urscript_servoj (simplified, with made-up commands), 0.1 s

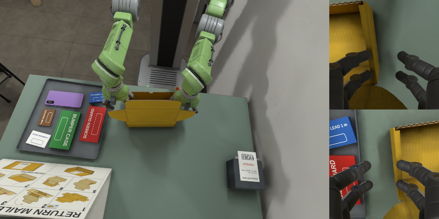R joints 1 30 52 20 47 -129 -44, 645 -201 91, 0 1 -100, -1 100 1, 39, tips 18 -27 146, 18 27 146, -18 28 146, -18 -27 146. L joints -14 41 22 48 123 144 47, 640 59 90, 0 0 -100, 0 100 0, 40, tips 18 28 147, 18 -28 147, -18 -28 147, -18 28 146. Torso joints 676. Base. Camera 976 -60 808, -41 6 -91, -7 99 10
right: servoj([0.0089, 0.5307, 0.9105, 0.3575, 0.8216, -2.2575, -0.7734])
right: rq_move(177)
right: set_thumb([0.018, -0.027, 0.146])
right: set_index([0.018, 0.027, 0.146])
right: set_middle([-0.018, 0.028, 0.146])
right: set_ring([-0.018, -0.027, 0.146])
left: servoj([-0.2405, 0.7108, 0.3849, 0.8369, 2.1548, 2.5076, 0.8265])
left: rq_move(174)
left: set_thumb([0.018, 0.028, 0.147])
left: set_index([0.018, -0.028, 0.147])
left: set_middle([-0.018, -0.028, 0.147])
left: set_ring([-0.018, 0.028, 0.146])
set_torso([0.676])
set_base([0.000, 0.000, 0.0000])

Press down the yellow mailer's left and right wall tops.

right: servoj([0.0098, 0.5294, 0.8869, 0.3673, 0.8047, -2.2336, -0.7897])
right: rq_move(176)
right: set_thumb([0.018, -0.028, 0.146])
right: set_index([0.018, 0.028, 0.146])
right: set_middle([-0.018, 0.028, 0.147])
right: set_ring([-0.018, -0.028, 0.146])
left: servoj([-0.2404, 0.7181, 0.3587, 0.8408, 2.1774, 2.4776, 0.8489])
left: rq_move(173)
left: set_index([0.018, -0.029, 0.147])
set_base([0.000, 0.000, 0.0002])
